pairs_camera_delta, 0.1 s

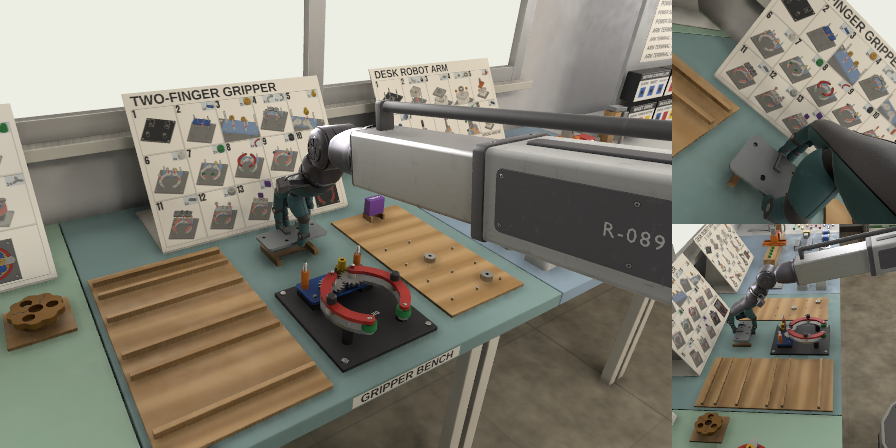R -84 13 951, -5 88 48, -56 -42 72, 53, tips 15 12 122, 23 79 123, 7 79 123, -8 30 73, -16 30 63. Base. Camera 510, 5 -88 -48

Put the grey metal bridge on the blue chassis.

position x=+14 y=-14 z=-31 grip=-15 thumb thumb_x=+1 thumb_y=+14 thumb_z=-2 index index_x=-1 index_y=-9 index_z=+0 middle middle_x=+0 middle_y=-7 middle_z=-1 ring ring_x=+0 ring_y=-1 ring_z=-4 little little_x=+1 little_y=-1 little_z=-3 | base forward=+0 left=+0 turn_left=+0.0
